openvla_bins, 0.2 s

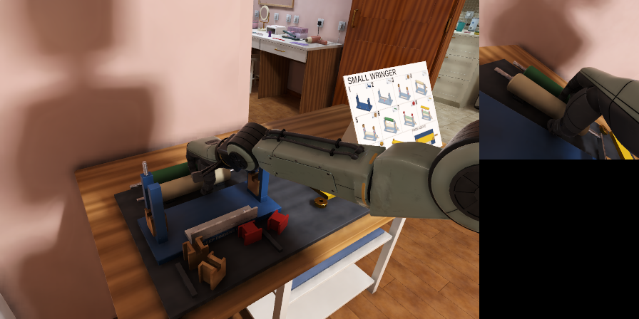R -104 51 754, -20 67 71, -51 -69 51, 29, tips 19 22 149, 19 89 150, 8 52 89, -13 48 79. Base. Camera 474, 2 -86 -51

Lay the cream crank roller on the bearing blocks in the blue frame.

128 128 129 128 127 130 53 128 130 128 128 129 128 128 128 128 128 128 128 128 128 128
